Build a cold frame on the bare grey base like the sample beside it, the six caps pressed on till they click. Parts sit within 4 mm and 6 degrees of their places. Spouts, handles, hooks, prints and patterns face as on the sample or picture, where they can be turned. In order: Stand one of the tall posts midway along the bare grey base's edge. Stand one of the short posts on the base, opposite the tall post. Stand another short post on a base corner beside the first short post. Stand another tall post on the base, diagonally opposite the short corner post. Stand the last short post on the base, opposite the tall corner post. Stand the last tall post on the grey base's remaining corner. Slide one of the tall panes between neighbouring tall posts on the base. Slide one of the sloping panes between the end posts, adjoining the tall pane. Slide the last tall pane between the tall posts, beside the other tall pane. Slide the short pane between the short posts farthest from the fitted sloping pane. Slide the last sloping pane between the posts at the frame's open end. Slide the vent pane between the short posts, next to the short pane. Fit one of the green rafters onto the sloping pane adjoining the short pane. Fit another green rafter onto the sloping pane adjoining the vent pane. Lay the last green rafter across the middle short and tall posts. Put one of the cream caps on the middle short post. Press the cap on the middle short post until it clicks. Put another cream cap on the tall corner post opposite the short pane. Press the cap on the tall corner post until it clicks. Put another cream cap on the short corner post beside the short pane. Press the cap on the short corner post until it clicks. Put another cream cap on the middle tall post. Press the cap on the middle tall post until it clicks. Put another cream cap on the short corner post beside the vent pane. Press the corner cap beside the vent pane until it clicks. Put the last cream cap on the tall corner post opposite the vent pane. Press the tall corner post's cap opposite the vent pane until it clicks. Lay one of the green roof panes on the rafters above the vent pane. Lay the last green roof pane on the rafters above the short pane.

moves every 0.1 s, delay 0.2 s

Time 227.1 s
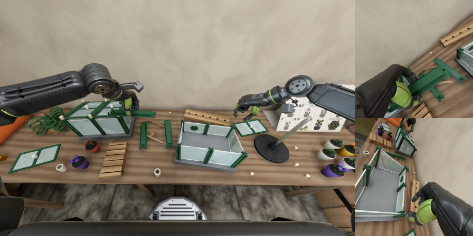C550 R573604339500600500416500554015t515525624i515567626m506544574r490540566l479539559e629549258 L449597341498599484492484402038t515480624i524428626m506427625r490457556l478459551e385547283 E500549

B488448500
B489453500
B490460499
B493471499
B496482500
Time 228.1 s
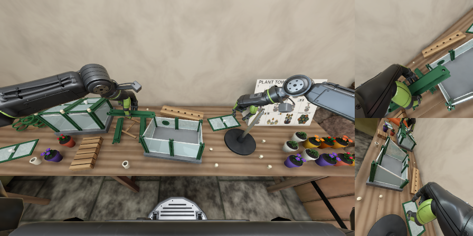C550 R571604340500600500416500554015t515525624i515567626m506544574r490540566l479539559e625549261 L447597341498599484492484402038t515480624i524428626m506427625r490457556l478459551e380548283 E500549

hold
hold
hold
hold
hold
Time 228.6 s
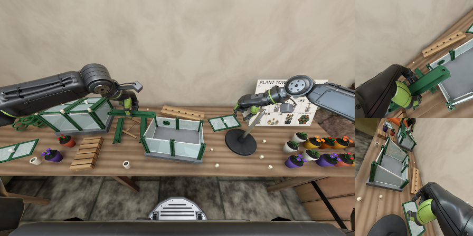C550 R572604340500600500416500554015t515525624i515567626m506544574r490540566l479539559e625549260 L448597341498599484492484402038t515480624i524428626m506427625r490457556l478459551e380547284 E500549

hold
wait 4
R500499499
hold
hold
R500498498
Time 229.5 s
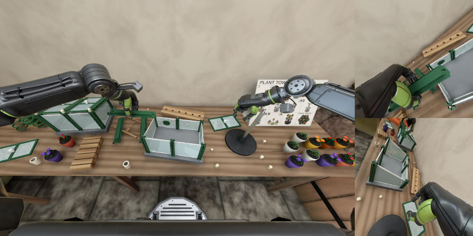C550 R572604340500600500416500554015t515525624i515567626m506544574r490540566l479539559e625549260 L448597341498599484492484402038t515480624i524428626m506427625r490457556l478459551e381547284 E500549

hold
L503499498500502500500
L508499498500504499500
L514500498499507499500
L518501498499510499500
L524502497499513498500
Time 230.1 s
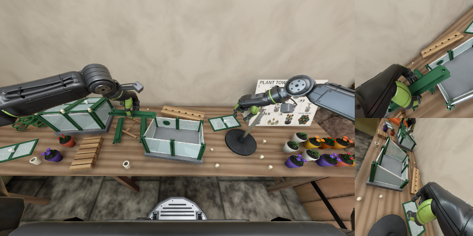C550 R572604339500600500416500554015t515525624i515567626m506544574r490540566l479539559e626549260 L450597341498599484487484402038t515480624i524427626m506427625r490457556l478459551e382548285 E500549

L529503496498515497500
L532503496498517497500
L532502497499517497500
L532503496498517496500e515502514
L532504496498517496500
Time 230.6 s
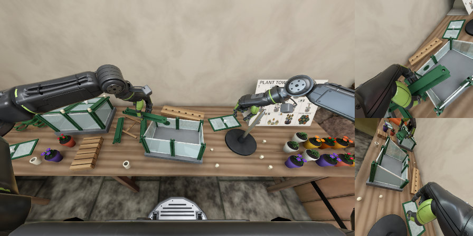C550 R572604339500600500416500554015t515525624i515567626m506544574r490540566l479539559e625549260 L465599339497598482460482410038t515480624i524428626m506427625r490457556l478459551e389550292 E500549

L532503497498517497500
L532503496498517496500
L532503496498517496500
R499499499 L531503496499517496500
L531502496499517496500
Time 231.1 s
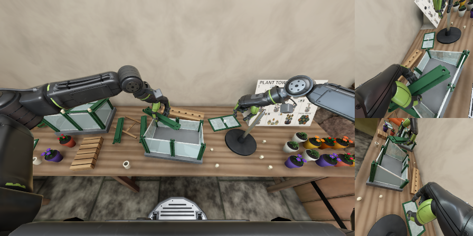C550 R572604339500600500416500554015t515525624i515567626m506544574r490540566l479539559e625549260 L483602337497597478432482429038t515480624i524428626m506427625r490457556l478459551e399553300 E500549

L531503496498517496500
L532503496498517496500
L532503496498517495500e528508512
L531503496498517495500
L531504496498516496500
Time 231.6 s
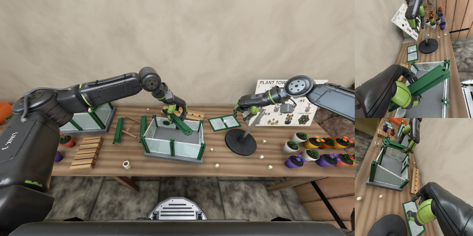C550 R572604339500600500416500554015t515525624i515567626m506544574r490540566l479539559e625549260 L502605335497597475412485456038t515480624i524428626m506427625r490457556l478459551e413558307 E500549

L530504496498516496500
L530504497498517495500
L529505497499517495500
L528506496499517495500
L524508496498516495500
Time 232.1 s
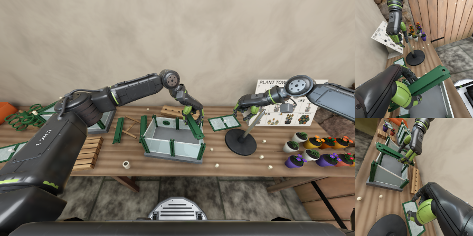C550 R572604339500600500416500554015t515525624i515567626m506544574r490540566l479539559e625549260 L519607333496596472401492487038t515480624i524428626m506427625r490457556l478459551e432564311 E500549

L520509497498514495500
L513508498499511496500
L506507498500508498500
L501504499500504499500
L499500499500501499500
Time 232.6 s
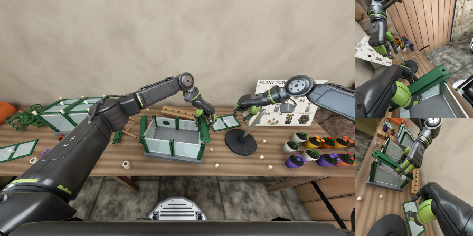C550 R572604339500600500416500554015t515525624i515567626m506544574r490540566l479539559e625549260 L530613332496595470401500513038t514480624i524428626m506427625r490457556l478459551e446569310 E500549

hold
hold
hold
hold
hold
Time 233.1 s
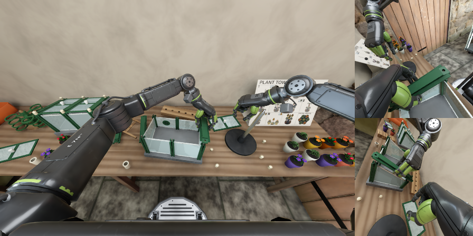C550 R572604339500600500416500554015t515525624i515567626m506544574r490540566l479539559e625549260 L530614332496595470401501515038t514480624i524428626m506427625r490457556l478459551e447570310 E500549

hold
L499502499
L498505500
L498507500499500501500
L499507499
L499506499e502499499
L499504499
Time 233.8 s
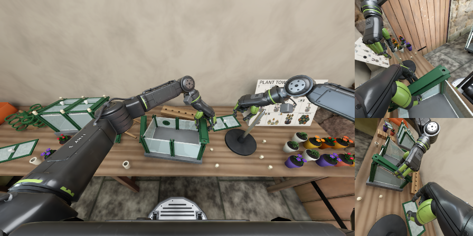C550 R572604339500600500416500554015t515525624i515567626m506544574r490540566l479539559e625549260 L530617332496595469401500515038t514480624i524428626m506427625r490457556l478459551e448571310 E500549

L499503500
L499504499
L499504499
L499503499
hold
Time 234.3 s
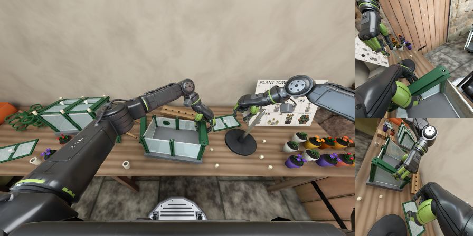C550 R572604339500600500416500554015t515525624i515567626m506544574r490540566l479539559e625549260 L530620332496595469401500515038t514480624i524428626m506427625r490457556l478459551e448572310 E500549

Lt502487498i499506499m501505498
hold
hold
L499500498501500500500
L499502498
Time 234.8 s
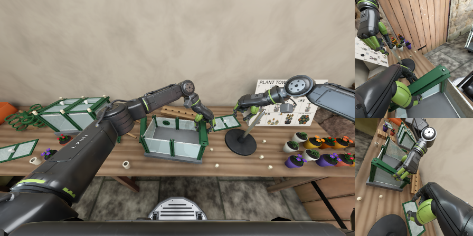C550 R572604339500600500416500554015t515525624i515567626m506544574r490540566l479539559e625549260 L530621332496595469401500515038t515480625i524427626m507427625r490457556l478459551e449572310 E500549

L498503499
L499502499
hold
hold
hold
Lt500494499i500503499m500503499
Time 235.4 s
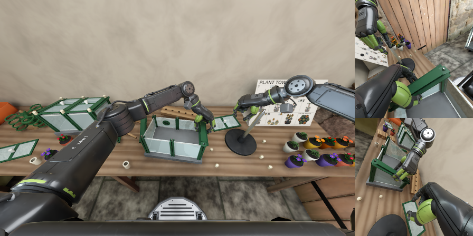C550 R572604339500600500416500554015t515525624i515567626m506544574r490540566l479539559e625549260 L530622332496595469401500515038t515480625i524427625m507427625r490457556l478459551e449573309 E500549

Lt499500500i500501500m500501500
L498499499t500502500i500498500m500498500
Lt500504500i500496500m500496500
Lt500507500i500492500m500492500r500501502l500501501
Lt500506500r500503503l501503503
Lt500503500i500496500m499497500r500501505l501502505
Lr500501503
Li500501500r500499505
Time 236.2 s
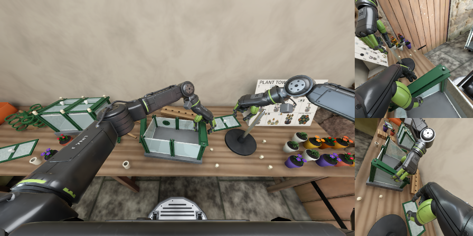C550 R572604339500600500416500554015t515525624i515567626m506544574r490540566l479539559e625549260 L530622332495595469401500515053t515487625i524420626m507419625r490459558l478461553e448573309 E500549

Lr500501505l500499503
Lr500501505l500500504
Ll500500503
hold
hold
